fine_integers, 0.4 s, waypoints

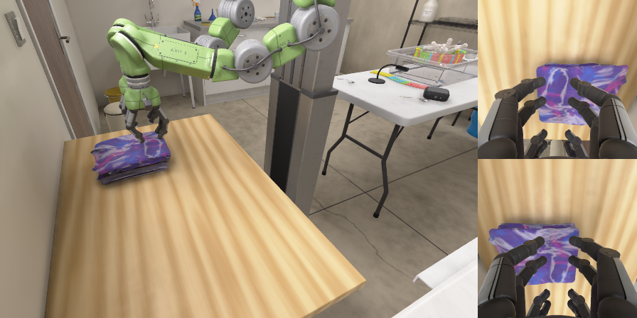R 473 -79 130, 0 0 -100, -100 -2 0, 38, tips 19 -27 147, 18 26 147, -18 26 147, -18 -27 147. L 470 45 131, 0 0 -100, 100 3 0, 37, tips 18 27 147, 18 -27 147, -18 -27 147, -18 27 147. Base. Camera 531 786 518, -36 -74 -57, -90 43 1
47306,-7889,13029,-22387,21972,-20,3752,1858,-2709,14690,1842,2643,14677,-1842,2635,14715,-1842,-2652,14731,47003,4457,13060,21897,22470,-38,3749,1834,2696,14682,1842,-2653,14699,-1842,-2670,14657,-1842,2655,14705,0,0,0

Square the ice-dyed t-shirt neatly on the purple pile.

47069,-8028,13911,-22409,21995,-2,4709,1857,-3174,14688,1842,3123,14676,-1842,3099,14713,-1842,-3123,14728,46717,4527,13960,21924,22482,-48,4694,1834,3153,14681,1842,-3147,14697,-1842,-3161,14656,-1842,3144,14705,-4,0,0
